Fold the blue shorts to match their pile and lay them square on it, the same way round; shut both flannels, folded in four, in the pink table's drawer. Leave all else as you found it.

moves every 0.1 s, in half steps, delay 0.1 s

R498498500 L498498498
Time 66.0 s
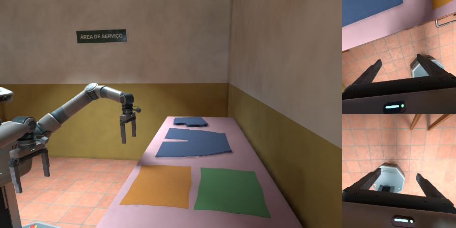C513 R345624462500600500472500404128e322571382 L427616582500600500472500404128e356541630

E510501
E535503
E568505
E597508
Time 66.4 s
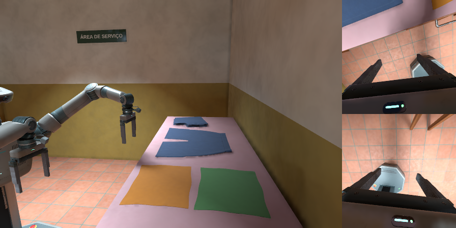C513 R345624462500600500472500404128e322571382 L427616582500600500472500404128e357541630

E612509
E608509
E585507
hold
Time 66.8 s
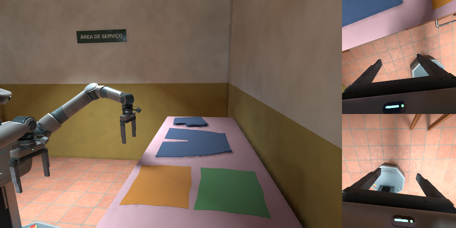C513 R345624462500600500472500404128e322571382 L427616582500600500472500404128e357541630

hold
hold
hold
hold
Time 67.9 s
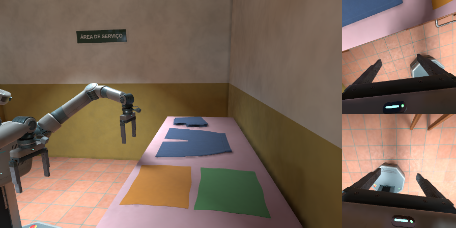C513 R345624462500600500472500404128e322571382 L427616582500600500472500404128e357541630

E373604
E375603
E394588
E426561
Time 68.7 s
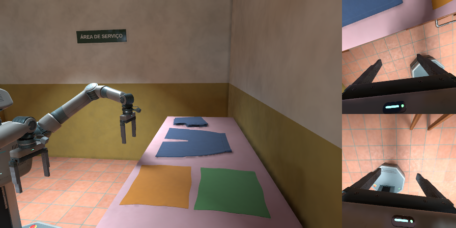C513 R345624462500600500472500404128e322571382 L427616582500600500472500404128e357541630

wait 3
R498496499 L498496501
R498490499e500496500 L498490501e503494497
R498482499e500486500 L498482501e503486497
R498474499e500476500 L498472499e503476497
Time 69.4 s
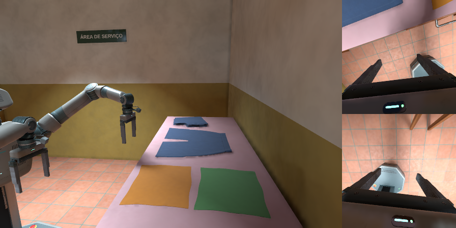C513 R345624462499600500472500404128e322571382 L427616582500600500472500404128e357540630

R498464499e502468499 L496462499e505466496
R498456501e502460499 L498454499e505456496
R498446501e502450499 L498444499e505448494
R498438501e500444500 L498436499e503444495
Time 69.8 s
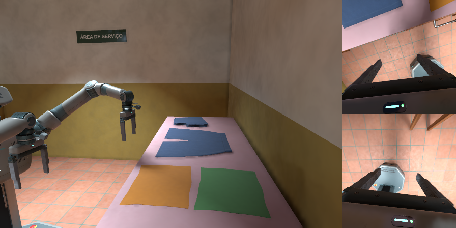C513 R345618462499600500472500404128e322566382 L427610582500600500472500404128e356535630

R498432499e500442500 L498430499e502442493
R498432499e500442500 L498432499e503442495
R498436499e500444500 L498434499e503442495
R498440499e500446500 L498440499e505444494
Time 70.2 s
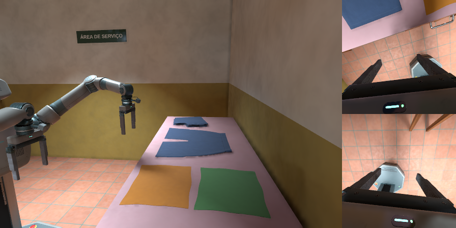C513 R345608462500600500472500404128e322556382 L427600582500600500472500404128e356525630

R498446499e502448499 L498444499e505446496
R498442499e502446499 L498442499e505446496
R498440501e502446499 L498440499e505444496
R498442501e502446499 L498440501e505444494
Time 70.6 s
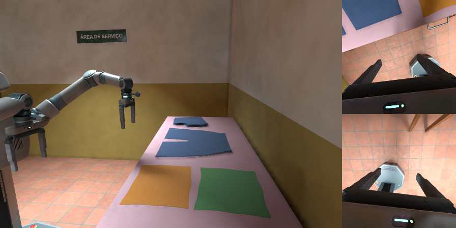C513 R345599462499600500472500404128e322546382 L427591582500600500472500404128e356516630

R498442501e500446500 L498440501e503444495
R498444499e500448500 L498442499e505446494
R498446499e500450500 L498444499e505448496
R498448499e502450499 L496446499e505448496
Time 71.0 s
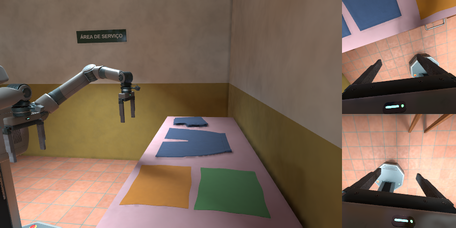C513 R345589462500600500472500404128e322537382 L427581582500600500472500404128e356507629

R498444499e502448499 L496444499e505446496
R498440499e500446500 L498440499e505444494
R498442499e500448500 L498440499e505446494
R498444499e500450500 L498444499e505448494
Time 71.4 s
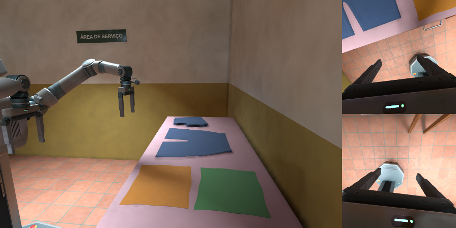C513 R345580462499600500472500404128e322528382 L427572582500600500472500404128e356498630

R498448499e502452499 L498446499e505450496
R498446499e502450499 L498444499e505448496
R496444499e502448499 L498442499e505446494
R496446499e502448499 L496444499e505446494
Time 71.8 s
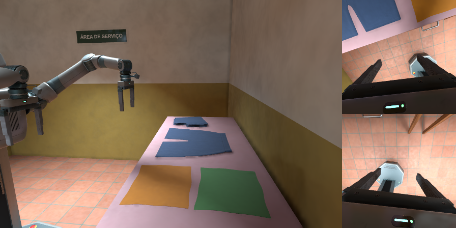C513 R345571462499600500472500404128e322519382 L427563582500600500472500404128e356489630

R496442499e500448500 L496442499e505446494
R498446499e502450499 L496446499e505448494
R498444501e502450499 L498444499e505448494
R498448501e502450499 L498446499e507448494
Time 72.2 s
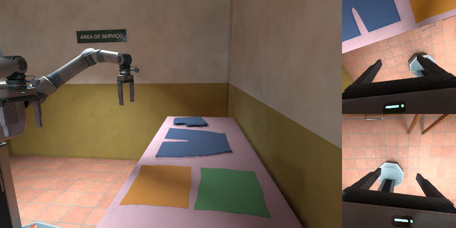C513 R345562462500600500472500404128e322510382 L427554582500600500472500404128e356480630

R498444501e502448499 L498442499e505448494
R498446499e500450500 L498444499e505448496
R498444499e500450500 L498444499e505448496
R498444499e502450499 L498444499e505448494
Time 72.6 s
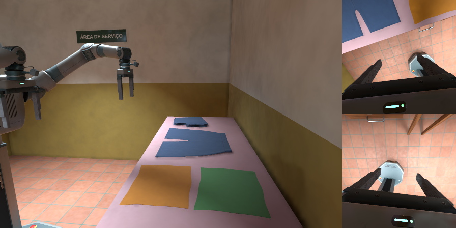C513 R345553462499600500472500404128e322501382 L427545582500600500472500404128e356471630

R498448499e502452499 L498446499e505448494
R498454499e502454499 L496452499e507450496
R496462499e501460498 L496462499e508456498
R496472499e501472498 L496472501e508470498
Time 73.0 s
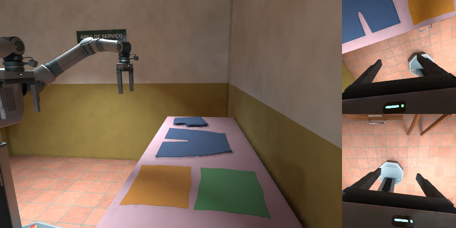C513 R345545462500600500472500404128e322493382 L427537582500600500472500404128e356462630

Le507484496
R498492499
L498494499
hold
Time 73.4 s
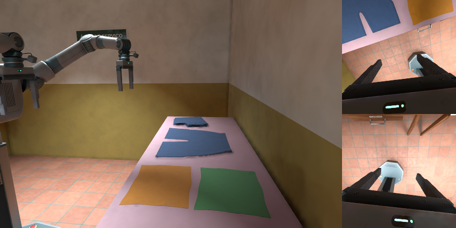C513 R345542462499600500472500404128e322489382 L427534582500600500472500404128e356458630

hold
hold
B503502501
B507504503
B512507505
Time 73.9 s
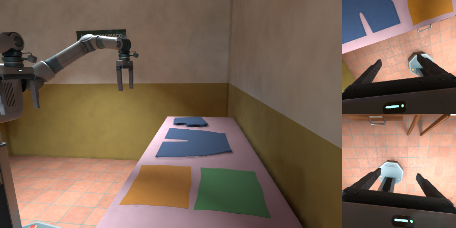C513 R345542462500600500472500404128e323489382 L427533582500600500472500404128e357458630

B517509507
B522512508
B526515510
B530518512
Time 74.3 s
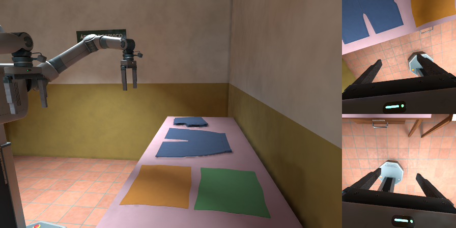C513 R355542465500600500474500403128e333489385 L434534587500600500474500403128e363458634

B534520514
B538521515
B541523516
B544526518
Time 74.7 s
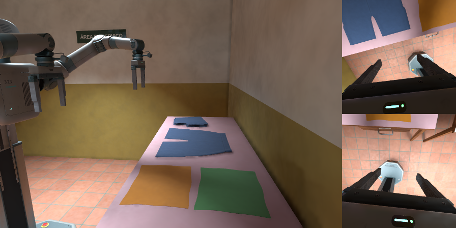C513 R373542474500600500478500402128e355489393 L447533599500600500478500402128e374458642

B547528519
B550529520
B552530520
B554531521
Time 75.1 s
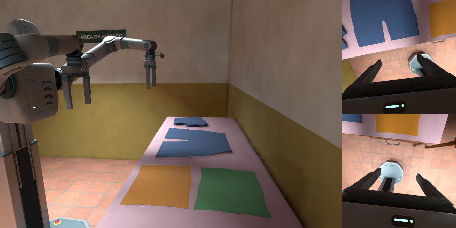C513 R398542487500600500484500401128e385489405 L466534616500600500484500401128e390458655

B555532522
B556532523
B556532523
B556533522
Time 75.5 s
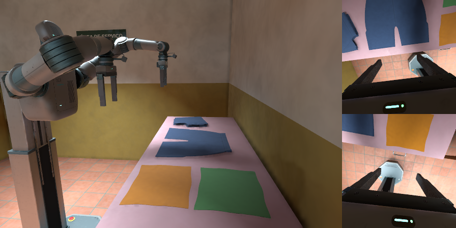C513 R427542504499600500490500400128e419489421 L486534637500600500490500400128e407458671

B556533522
B555532522
B554532522
B553531521
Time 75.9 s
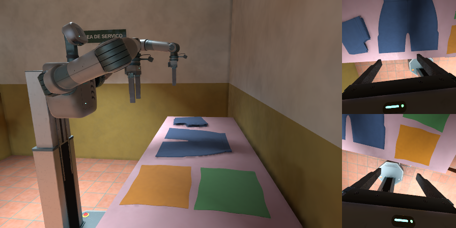C513 R456542523499600500497500400128e453489440 L505534660500600500497500400128e424458689

B551530520
B549528520
B546527519
B543525517
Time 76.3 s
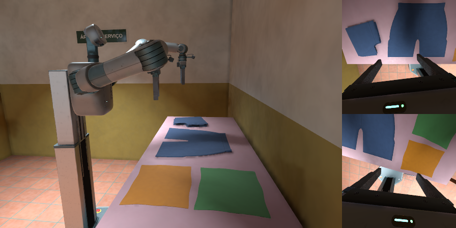C513 R480542543499600500503500400128e483489460 L521534683500600500504500400128e438458706

B540523515
B536520514
B532518513
B528516512
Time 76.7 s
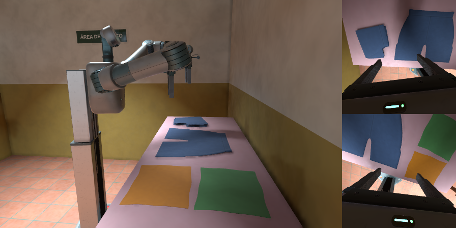C513 R499542559499600500508500400128e506489476 L532534701500600500508500400128e449458720

B524514510
B520511508
B515508506
B510506504
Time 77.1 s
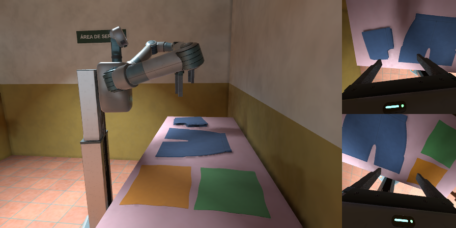C513 R509542570499600500511500401128e519489487 L539534712500600500511500401128e455458729

B505503502
hold
hold
hold
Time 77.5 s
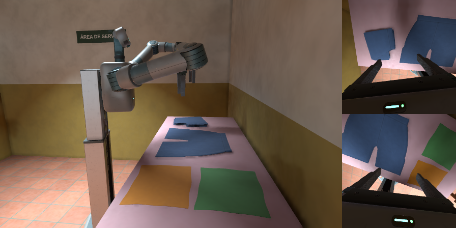C513 R512542572499600500512500401128e522489489 L540534715500600500512500401128e456458731

hold
hold
hold
hold
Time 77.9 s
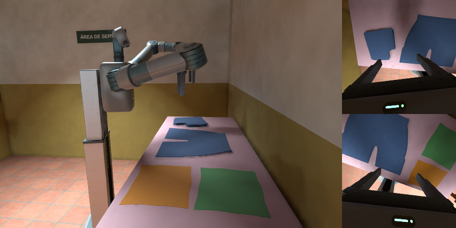C513 R512542572499600500512500401128e522489489 L540534715500600500512500401128e456458731

hold
B500501501
B500509505
B500523511
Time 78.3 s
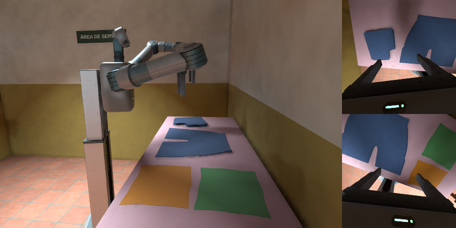C513 R512542572500600500512500401128e523489490 L540533715500600500512500401128e456458731

B500537518
B500547524
B500551527
B500549525
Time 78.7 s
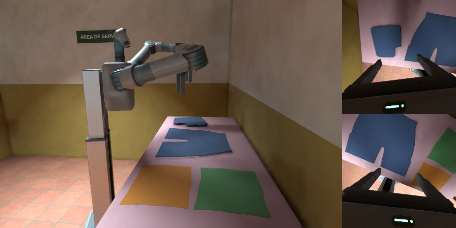C513 R511542591499600500517501402128e526489510 L532533735500600500517501402128e447458748

B500539521
R499500484 B500525513
B499509505
hold
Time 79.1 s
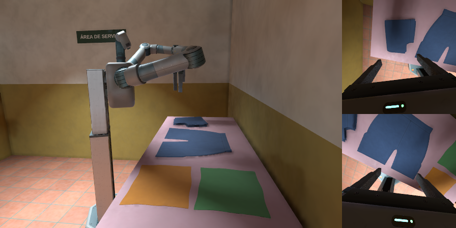C513 R508541618500600499523499403128e528489535 L519534763500600499524499403128e435458767

hold
hold
hold
hold
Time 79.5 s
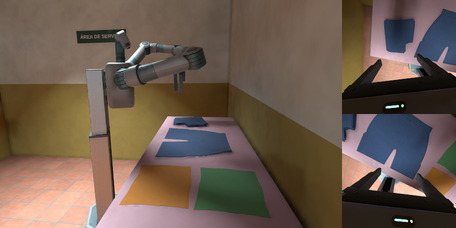C513 R509542614499600500523501403128e528489534 L520533759500600500523500403128e435458767

hold
hold
hold
hold
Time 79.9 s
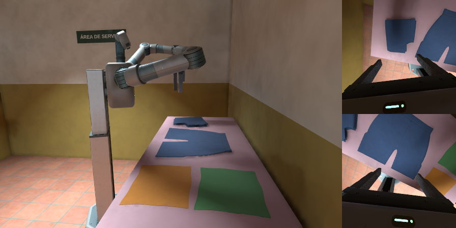C513 R508542617500600500524500403128e528489535 L519534762500600500524500403128e434458768

hold
hold
hold
hold
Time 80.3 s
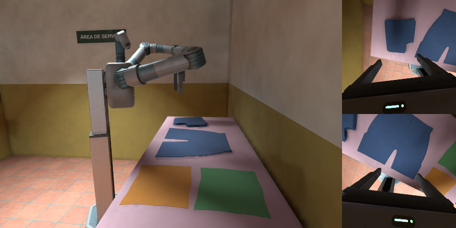C513 R508542616500600500523500403128e528489535 L520534761500600500524500403128e435458767

L499496498500502498500
L500494500501504496500
L503492503502508492500
L506492508503510488500
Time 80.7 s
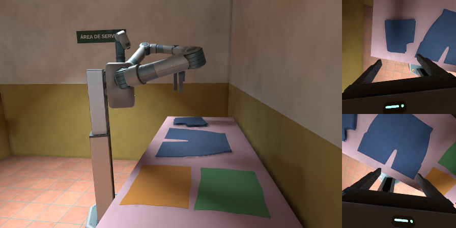C513 R508542616500600500523500403128e528489535 L520533761501600500523500403128e434458768

L508490510502514484500
L509486513502516482500e477504511
L513482515503520478500e472502512
L515478516506524475500e466504514
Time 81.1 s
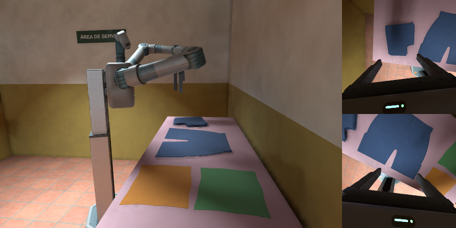C513 R508542616500600500523500403128e528489535 L521532763508600501516499401128e430459770

L519476517507528471500e461510517
L521470517510532467500e454514520
L522466518511534464500e449518523
L525458516514538460500e445520524
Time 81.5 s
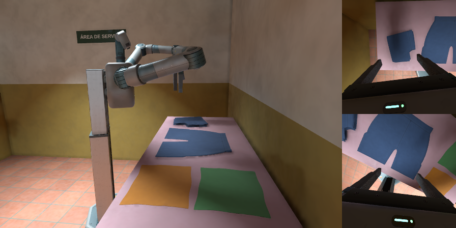C513 R508542616499600500523500403128e528489535 L524529766523597502501502400128e423460773

L526450512517542457500e441524525
L527442508521544454500e438532526
L528434505525546448500e434538527
L525424498530548445500e431544529
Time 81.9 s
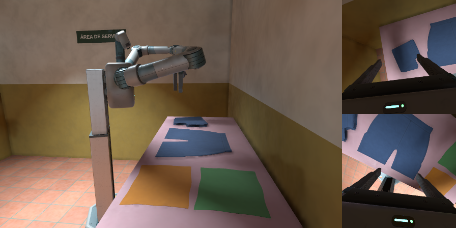C513 R508542616499600500523500403128e528489535 L529522769546589502479513403128e413464777

L523414491534550442500e431550529
L516406483539552439500e432556527
L509404480544552438500e432560525
L498414483549548442500e437566524
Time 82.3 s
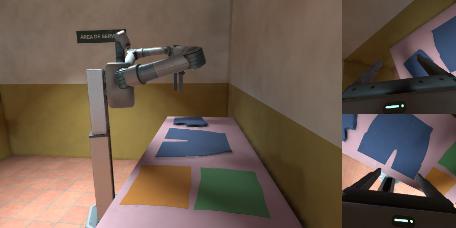C513 R508542616499600500523500403128e528489535 L533509769572570500462540417128e401472781

L487438493555542451500e442566521
L477474509560536465500e451562517
L473514526563530478500e456560514
L470548540566524489500e462558512
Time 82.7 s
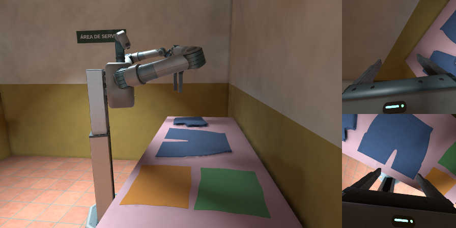C513 R508542616499600500523500403128e528489535 L532498768588547496459572444128e390483785

L469574544566522497500e467558511
L469586542567522504500e475554508
L472592532568524506500e480554507
L476592523570526507500e486554507
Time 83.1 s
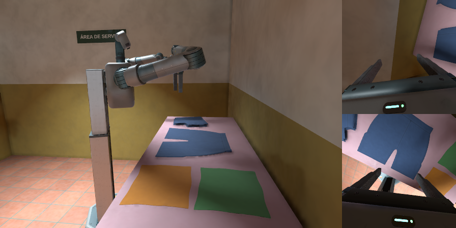C513 R508542616499600500523500403128e528489535 L528508775590544501457588481128e384493787

L483586512569528504500e492556506
L495566503562528498500e494558507
L508540494554526490500e501556506
L520508484544524480500e504556507
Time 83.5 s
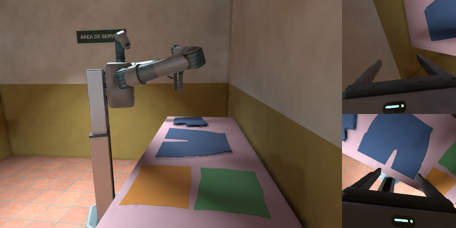C513 R508542616500600500523500403128e528489535 L525523779589545504456587522128e381504788

L531478474536522472500e511562505
L537458464529522464500e519568507
Re501504502 L542444453528524459500e530568505
L544436435536528453500e535568506
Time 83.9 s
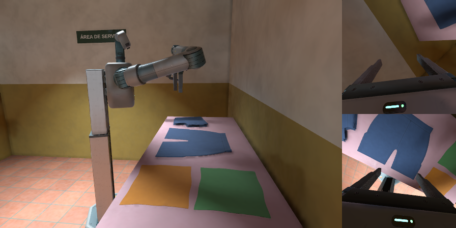C513 R508542616500600500523500403128e528489535 L530522776595531501472584547128e383512789

L546426410546534447500e548568505
L540430386555538443500e555566503
L525440372559538442500e549560501
L506456362561540445500
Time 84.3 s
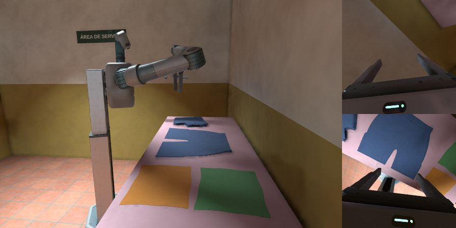C513 R508542616500600500523500403128e528489535 L538511764599505488505573568128e389522790

L490474352562542447500
L476490342562544449500
L463506335562546449500e547544495
L452522330561548451500e547542495
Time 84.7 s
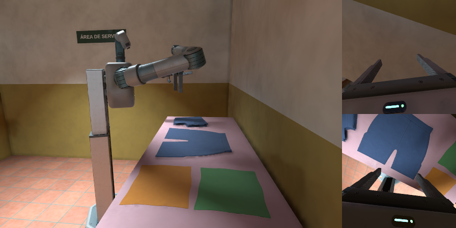C513 R508542616500600500523500403128e528489535 L538506741592484463540539583128e396530790

L440540329563550453500e547540493
L431558331562550455500e547536493
L423574340564552458500e549532491
L417590348563552460500e547534491
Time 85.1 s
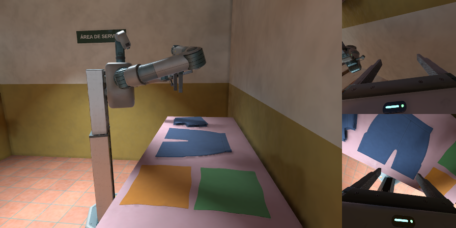C513 R508542616500600500523500403128e528489535 L530511713572480434567495574128e403536789

L414604362563552462500
L411616376563552462500
L411626392562552464500
L411634407562552465500e550524487
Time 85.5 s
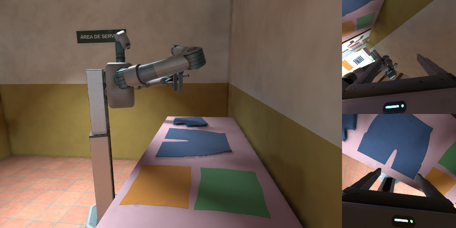C513 R508542616500600500523500403128e528489535 L517527690546494412578457544128e410542787

L415640426563552468500e551526485
L421644442563550470500
L429644460560548471500
L436644476560546473500
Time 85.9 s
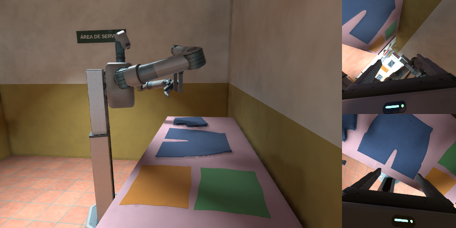C513 R508542616500600500523500403128e528489535 L503550676520520404574433502128e417546785

L442638492557544475500
L452632505557542477500e545518484
L459626517557540479500e545520482
L469616526555538478500
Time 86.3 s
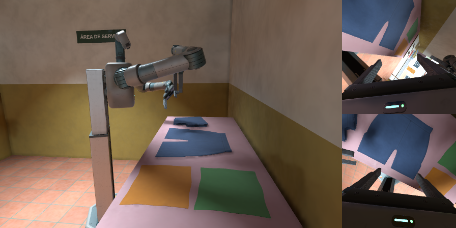C513 R508542616500600500523500403128e528489535 L493573674502548413559429462128e424548783

L478608534552536480500
L484598541552534482500
L491586545549532483500
L499574549547530483500e539510483
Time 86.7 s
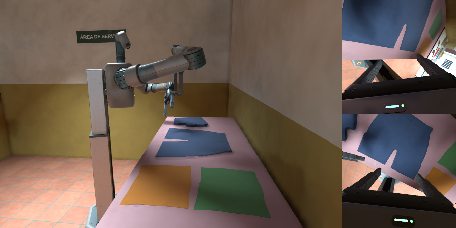C513 R508542616500600500523500403128e528489535 L489592679492572431539439431128e430551780

L504564550545528482500
L508552551545528482500
L515542551543526484500
L519530548541526485500
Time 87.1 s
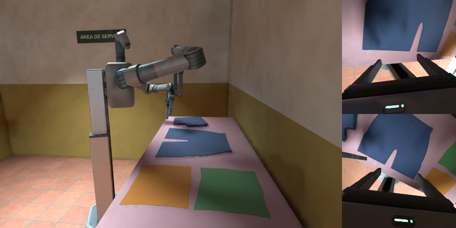C513 R508542616500600500523500403128e528489535 L489604687490588454521457412128e436552778

L522522546538524487500
L525514543536522486500
L525508541534520488500
L524502537529518489500
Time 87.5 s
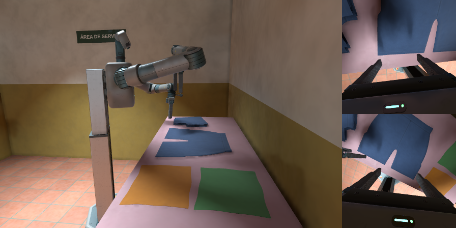C513 R508542616500600500523500403128e528489535 L493609695493597476505476403128e443551776

L521498534527516490500e530500487
L518496529523512491500
L515496522518510492500
L514494518516508494500
